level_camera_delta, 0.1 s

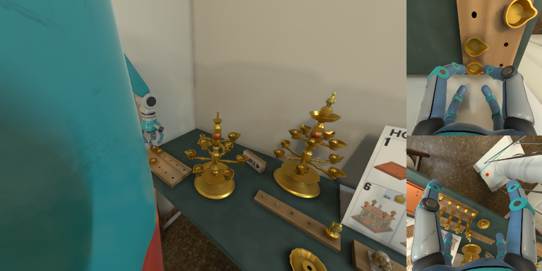R 248 166 -122, 0 100 0, -57 0 82, 126, tips 0 -73 123, 72 0 123, 0 72 123, -72 0 123. L -254 347 588, -9 99 7, 6 8 -99, 42, tips 0 28 123, 28 0 123, 0 -28 123, -28 0 123. Base. Head 60 28. Camera 418, 0 47 88, 100 0 0

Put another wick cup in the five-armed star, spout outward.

R500500500 L500503499500500500501t500500500i500500500m500500500r499500500 B500500500
